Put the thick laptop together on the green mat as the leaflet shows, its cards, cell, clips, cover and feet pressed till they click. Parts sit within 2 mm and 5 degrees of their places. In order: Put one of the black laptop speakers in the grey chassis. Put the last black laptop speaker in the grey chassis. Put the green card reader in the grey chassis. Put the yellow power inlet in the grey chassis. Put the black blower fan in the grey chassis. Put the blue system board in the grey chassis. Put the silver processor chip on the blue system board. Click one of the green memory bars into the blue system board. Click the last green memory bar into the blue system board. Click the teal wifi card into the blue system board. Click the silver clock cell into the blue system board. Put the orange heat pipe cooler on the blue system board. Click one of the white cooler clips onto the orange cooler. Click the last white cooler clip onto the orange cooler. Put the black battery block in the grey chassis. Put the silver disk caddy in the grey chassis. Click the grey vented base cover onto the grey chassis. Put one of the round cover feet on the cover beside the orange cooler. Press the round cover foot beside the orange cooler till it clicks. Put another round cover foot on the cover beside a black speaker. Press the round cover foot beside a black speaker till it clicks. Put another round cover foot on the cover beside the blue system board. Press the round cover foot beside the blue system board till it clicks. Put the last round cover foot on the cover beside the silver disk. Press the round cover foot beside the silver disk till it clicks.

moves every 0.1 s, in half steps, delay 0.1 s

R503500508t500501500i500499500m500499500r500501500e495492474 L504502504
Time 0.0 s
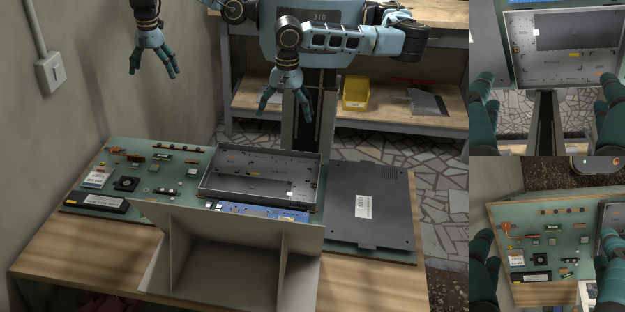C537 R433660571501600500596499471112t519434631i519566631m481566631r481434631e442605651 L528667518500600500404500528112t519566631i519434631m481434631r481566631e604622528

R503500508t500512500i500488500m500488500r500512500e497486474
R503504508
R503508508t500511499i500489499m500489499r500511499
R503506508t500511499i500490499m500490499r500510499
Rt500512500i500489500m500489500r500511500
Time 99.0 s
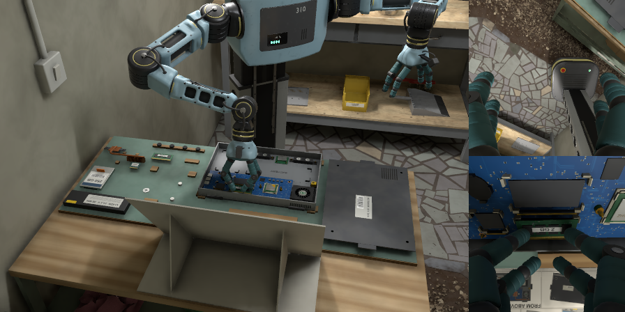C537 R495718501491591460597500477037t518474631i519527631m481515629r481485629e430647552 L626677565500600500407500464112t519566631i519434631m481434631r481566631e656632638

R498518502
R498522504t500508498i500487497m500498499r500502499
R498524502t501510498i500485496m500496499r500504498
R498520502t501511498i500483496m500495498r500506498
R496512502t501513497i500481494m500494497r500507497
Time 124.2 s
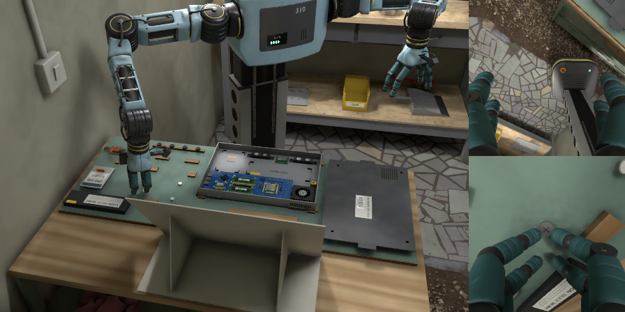C537 R422724510487599496533500406010t518487631i519512631m481513631r481487631e411634582 L626677565500600500407500464112t519566631i519434631m481434631r481566631e656632638

hold
hold
hold
Rt500505500i500495500m500495500r500505500
hold
Rt500505500i500495500m500495500r500505500
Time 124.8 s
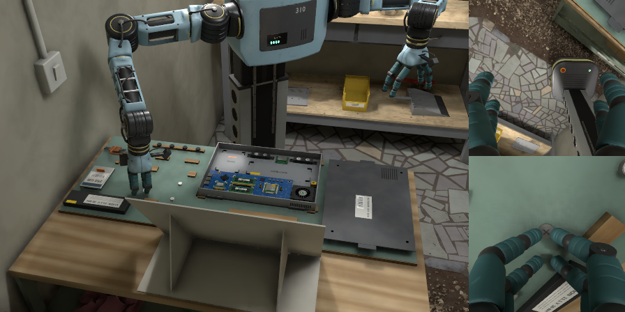C537 R422724510487599496533500406007t518489631i519511631m481511631r481489631e411634581 L626677565500600500407500464112t519566631i519434631m481434631r481566631e656632638

Rt500506500i500495500m500495500r500505500
R500502502t500502500i500499500m500497500r500503500
Rt500504498i500494497m500495498r500505498
Rt500507496i500488494m500490495r500510495
Rt500510495i500484492m500487493r500513493
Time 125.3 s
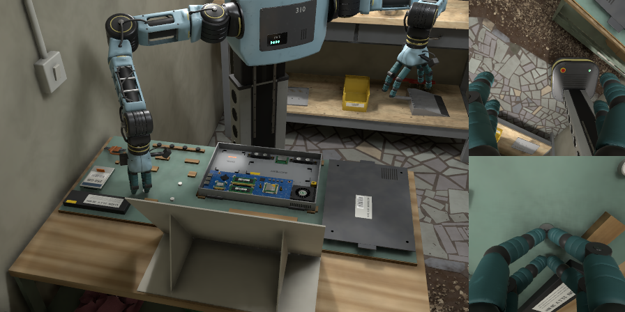C537 R422724510487599496533500406002t518491632i519509632m481507631r481494631e411634581 L626677566500600500407500464112t519566631i519434631m481434631r481566631e656632638

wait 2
R500490502
R502478504
R511466505498498500500
R525464508498496500500
R549468509500494500500
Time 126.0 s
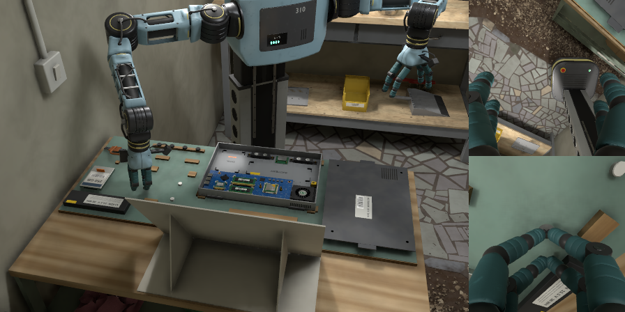C537 R423720510487599495534500406002t518491631i519509631m481506630r481494630e411633583 L626677565500600500407500464112t519566631i519434631m481434631r481566631e656632638

R576474512500492500500
R600478514500490500500
R614480517500488500500
R622478518500488500500
R625478520500486500500
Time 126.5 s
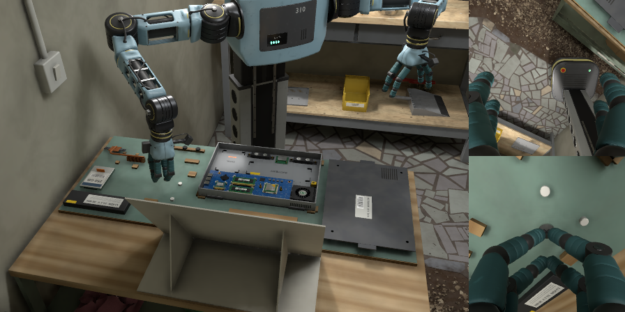C537 R441715512487599494540500408002t518491631i519509631m481506630r481494630e411633582 L626677565500600500407500464112t519566631i519434631m481434631r481566631e656632638

R625478520500488500500
R625484520502486500500
R622494518502488500500
R616506518500488500500e549532409
R600518516500490498500
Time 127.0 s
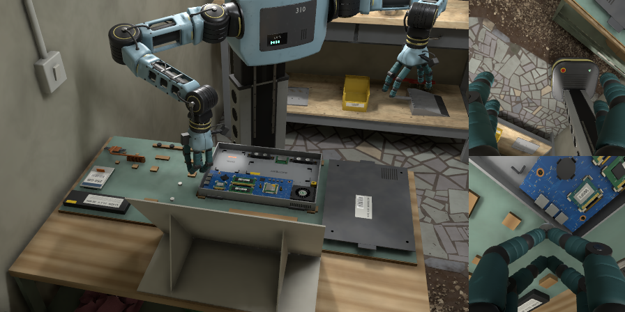C537 R467711516487599493548500412002t518491631i519509631m481506630r481494630e415637571 L626677565500600500407500464112t519566631i519434631m481434631r481566631e656632638

R578524512500492498500
R547530511500494498500
R523532508
R507526505
hold
